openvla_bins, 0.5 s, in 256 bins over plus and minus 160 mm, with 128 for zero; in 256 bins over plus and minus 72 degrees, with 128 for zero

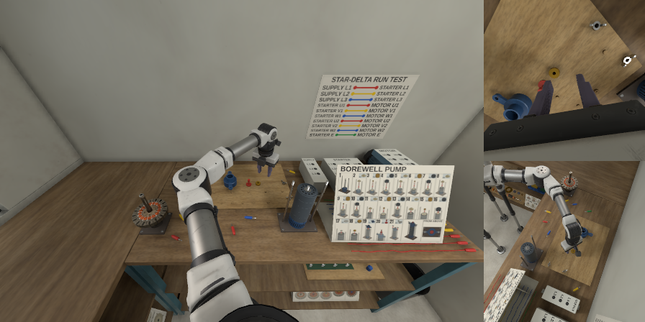R 111 55 793, 5 75 66, 83 33 -44, 41. Base. Camera 623, 0 -80 -59

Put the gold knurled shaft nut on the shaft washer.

113 157 161 122 132 136 95 128 128 128
